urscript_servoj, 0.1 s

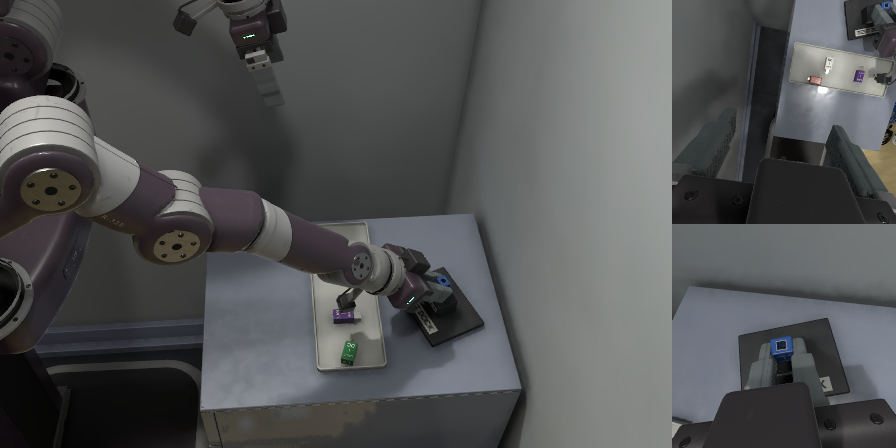R joints -15 58 72 6 137 5 -141, 654 -17 64, 71 25 -66, 35 -94 1, 19. L joints 0 -1 18 119 -1 29 1, 407 190 334, 25 0 -97, 0 -100 0, 94. Torso joints 710. Base. Camera 437 -692 1006, 5 66 -75, 100 -6 1
servoj([-0.2603, 1.0063, 1.2496, 0.1035, 2.3933, 0.0895, -2.4664]) # right
rq_move(203) # right
servoj([-0.0019, -0.0141, 0.3118, 2.0800, -0.0108, 0.5102, 0.0128]) # left
rq_move(0) # left
set_torso([0.710])
set_base([0.000, 0.000, 0.0000])

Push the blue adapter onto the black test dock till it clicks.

servoj([-0.2605, 1.0164, 1.2448, 0.0913, 2.3945, 0.0873, -2.4686]) # right
rq_move(255) # right
servoj([-0.0021, -0.0140, 0.3119, 2.0800, -0.0117, 0.5098, 0.0137]) # left
set_base([0.000, 0.000, -0.0002])
